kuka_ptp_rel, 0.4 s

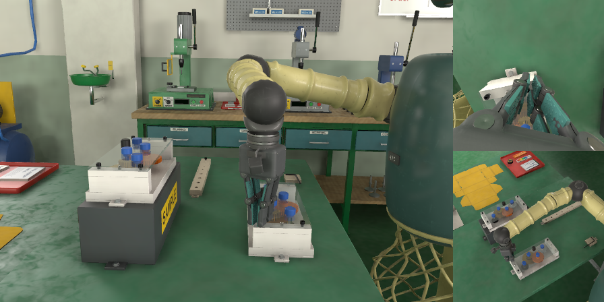R joints 102 2 86 92 102 86 -144, 622 275 943, -1 0 -100, 80 -59 0, 8. Torso joints 552. Base. Camera 761 1029 1271, -9 -97 -25, -100 8 2

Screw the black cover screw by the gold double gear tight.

PTP_REL {A1 1.36, A2 0.34, A3 -1.46, A4 0.25, A5 0.96, A6 -1.62, A7 28.12}
GRIP(0.2)
SET_torso({t1 -1.0})
